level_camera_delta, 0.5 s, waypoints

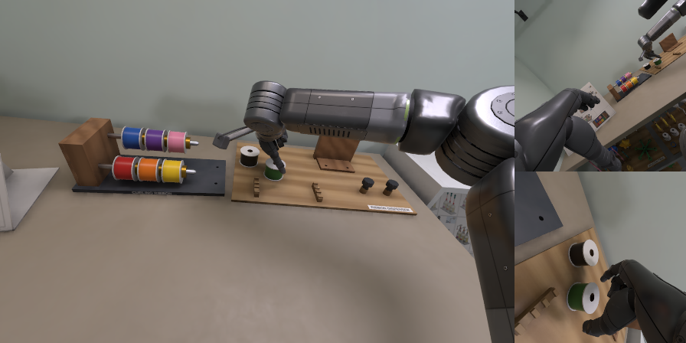R 91 308 488, 49 86 12, -24 0 97, 51, tips 15 1 125, 15 91 125, 6 44 74, -10 40 66, -22 39 59. L -323 105 -181, 2 87 50, -3 50 -87, 96, tips 15 12 123, 21 -106 124, 4 -106 125, -13 -107 122, -28 -104 102. Base. Head -24 20. Camera 1171, 8 59 81, 99 -13 0

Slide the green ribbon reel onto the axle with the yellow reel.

R500520500500500500483t500508500i500487500m500500500r500500500l500500499 L501500500500500500500 B500500500
